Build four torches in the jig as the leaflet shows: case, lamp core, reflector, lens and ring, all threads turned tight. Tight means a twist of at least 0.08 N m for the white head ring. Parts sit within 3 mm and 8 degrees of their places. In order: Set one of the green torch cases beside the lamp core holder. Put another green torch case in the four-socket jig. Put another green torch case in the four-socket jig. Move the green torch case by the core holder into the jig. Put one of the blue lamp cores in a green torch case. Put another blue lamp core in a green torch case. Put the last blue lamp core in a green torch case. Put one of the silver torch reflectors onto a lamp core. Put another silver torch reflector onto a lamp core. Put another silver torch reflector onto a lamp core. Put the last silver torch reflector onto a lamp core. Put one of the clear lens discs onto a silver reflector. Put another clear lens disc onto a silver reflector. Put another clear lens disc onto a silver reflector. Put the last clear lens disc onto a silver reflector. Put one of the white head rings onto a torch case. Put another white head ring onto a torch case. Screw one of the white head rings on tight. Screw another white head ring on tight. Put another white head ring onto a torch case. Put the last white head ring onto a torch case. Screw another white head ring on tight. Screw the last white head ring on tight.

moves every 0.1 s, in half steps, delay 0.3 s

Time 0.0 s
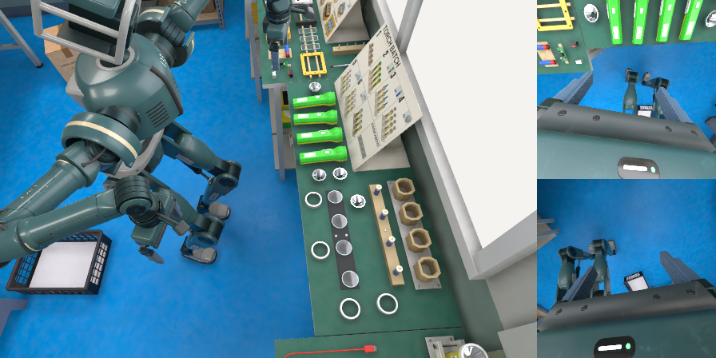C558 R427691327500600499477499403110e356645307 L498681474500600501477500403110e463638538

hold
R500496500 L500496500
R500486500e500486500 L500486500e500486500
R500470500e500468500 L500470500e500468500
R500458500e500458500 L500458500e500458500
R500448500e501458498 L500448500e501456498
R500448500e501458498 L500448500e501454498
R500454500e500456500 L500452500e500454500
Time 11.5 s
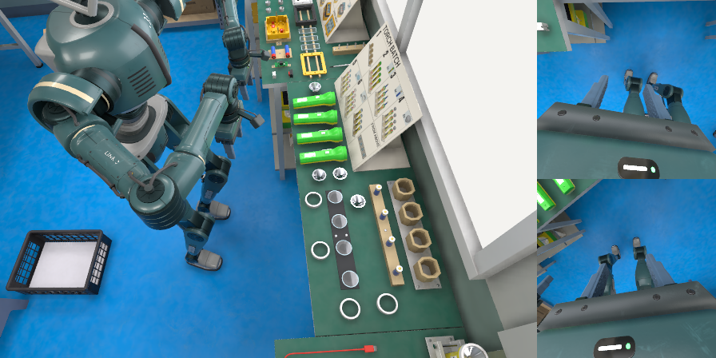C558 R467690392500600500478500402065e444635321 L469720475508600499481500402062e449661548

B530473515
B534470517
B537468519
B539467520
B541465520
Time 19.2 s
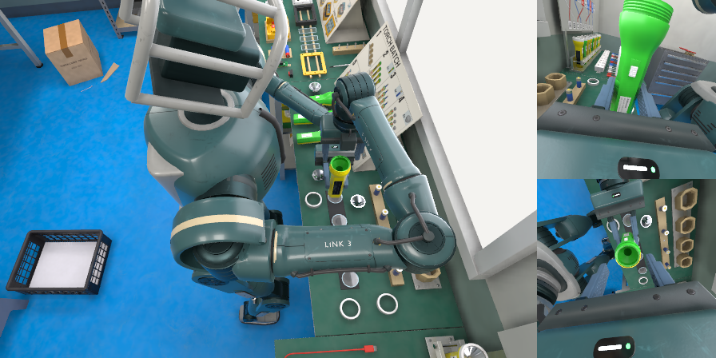C558 R535676369500600501600500496065e551630296 L534705366496500400400500504038e478691467

R501526498501500498480
R500512500
hold
hold
hold
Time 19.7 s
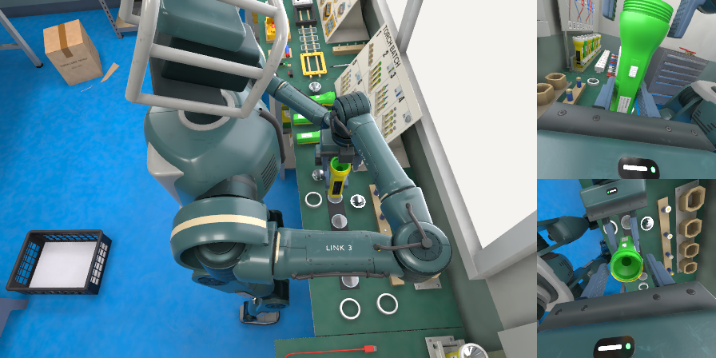C558 R535685369502600501600498497058e551635296 L534705366496500400400500504038e478691467

hold
R500500500502500501490
hold
L500500500500500500512
hold
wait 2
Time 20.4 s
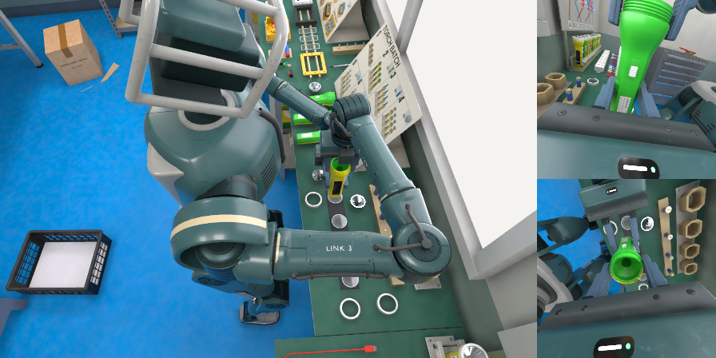C558 R535685369501600501600499497053e551635296 L534705366496500400400500504038e478691467

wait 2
R500500497 L500500503500500500512
R499500487 L502500514
R501500474500504500500 L502502528502500501500
R513502458500518500500 L499508540507498507500
R526506445499534502500 L498514545516496516500
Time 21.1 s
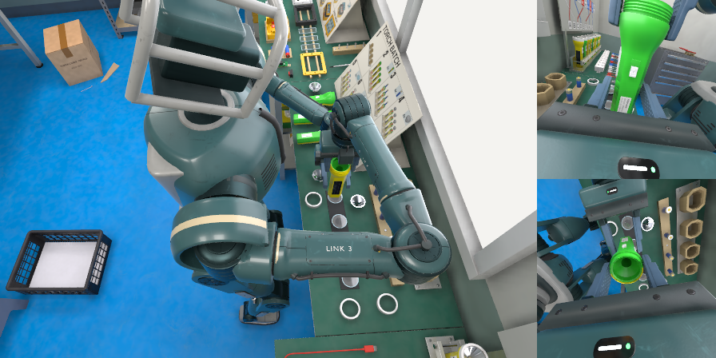C558 R535685368501600502600499497053e551635294 L534705368496500400400500504062e478691467

R545510439499560502500 L496524537528494527500
R562512439499580502500e485498434 L495534528538492536500
R575514435499590502500 L495538528541488539500
R583516431499592502500 L494538533543484540500e517438539
R589518425499590502500 L492538539543480540500e518436534
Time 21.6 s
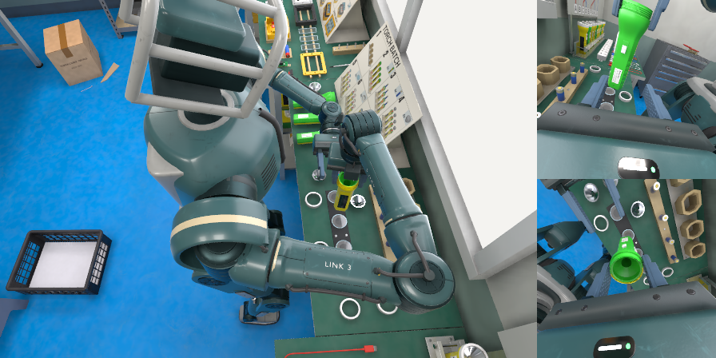C558 R542687355501600501593500463053e548636279 L534709377499516401401485499062e477681476

R594518422500582500500 L493538544541478539500
R598520420498570499500 L492538550542476537500
R598520420498560499500 L491536555542472534500
R597518424500544500500 L494534561540468533500
R594516432500530500500 L493532566541466531500
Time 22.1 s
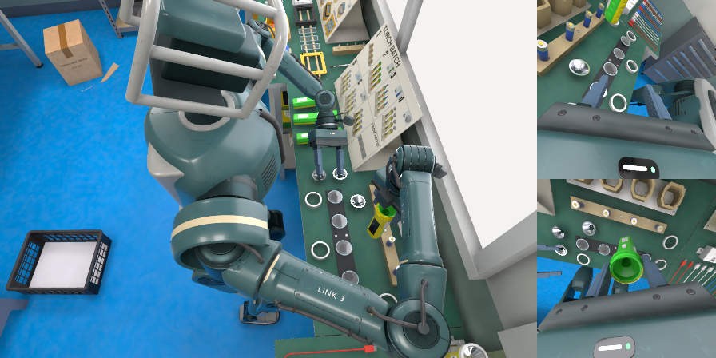C558 R565691335500600501537501407053e542638263 L532719387502553415415456471062e480666484

R585516455498518499500 L492528570541464529500
R574514478498508499500 L493524573540462526500
R555508495 L492522577541458521500
R537504504 L491518582541456519500
R518500505 L490514584540456516500
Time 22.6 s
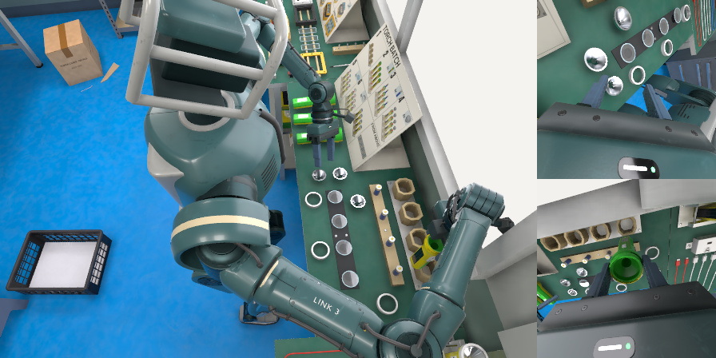C558 R590696318499600500505501400053e541640262 L530728404505582442444455431062e479657488

L491510586540456513500
L491506586539456510500
L491502579537458506500
L492500563529466503500
L495500543519476501500
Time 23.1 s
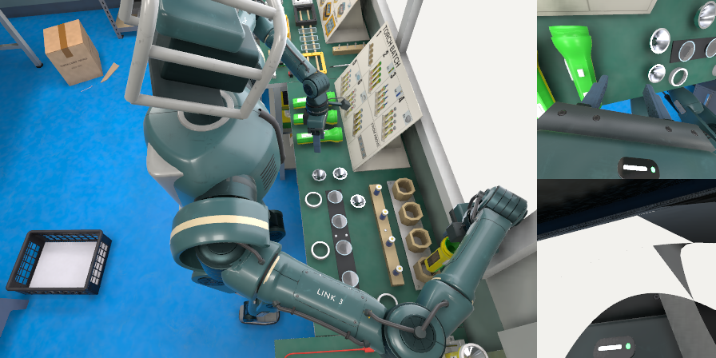C558 R596697318499600500505500400053e543640266 L528732427508598479483481403062e475651490

L498500523509488501500
hold
hold
hold
hold
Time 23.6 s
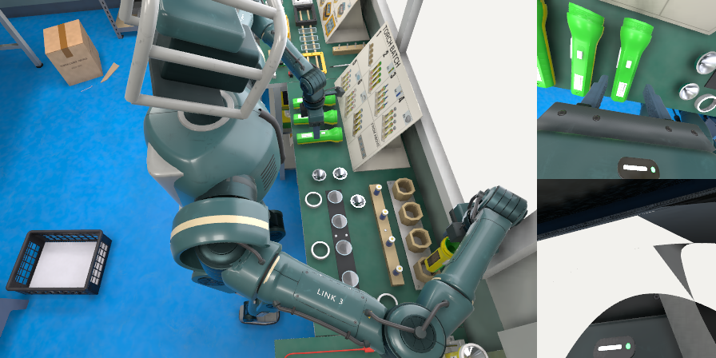C558 R596697318499600500505500400053e543640266 L526732439508600500506500400062e474650490

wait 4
L501502498
hold
hold
hold
R503504502501500496500 L499512502502502501500
R500512503499498494500 L496526502502504501500
R500520503499498494500 L494542501500504500500
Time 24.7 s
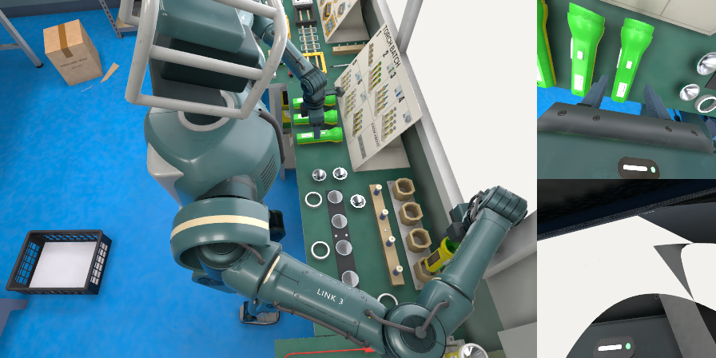C558 R596697318499600500505500400053e543640266 L526732439508600500506499400062e474650490

R500522503 L493550500500504500488
R499526502 L496546499
R500532500 L498540499
R500550500 L500530500
R500568500 L503520500500500500481
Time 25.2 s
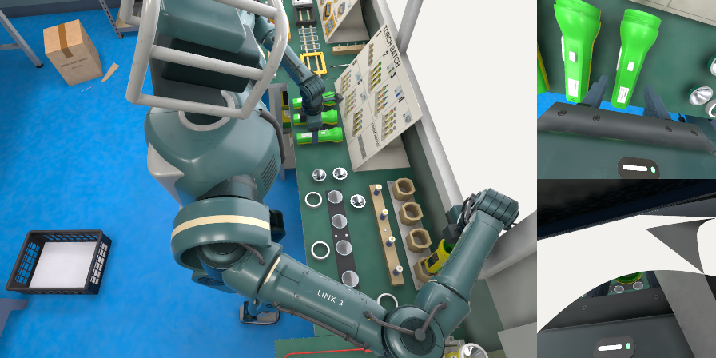C558 R596701318502600500506500400053e543642265 L525741439507600501503500400055e475655489

R500570497 L504510501
R497564498499500504513 L503504500
R496554495
hold
hold
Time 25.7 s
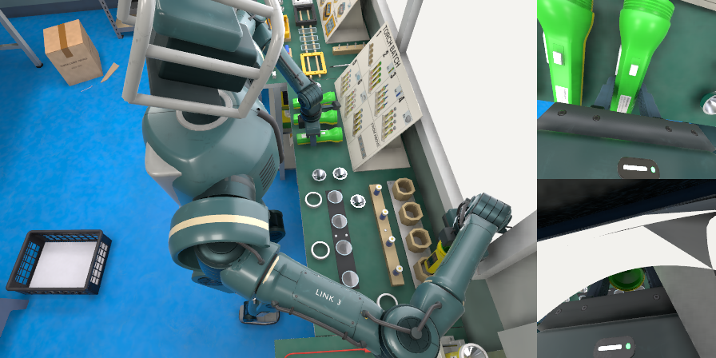C558 R596705319504600502506501400055e543644265 L525747439508600500503500400038e476657488

R503514500 L503502500500500500490
hold
R499494502 L500500500500500500500
R500484500 L500488500
R497466500 L500470500
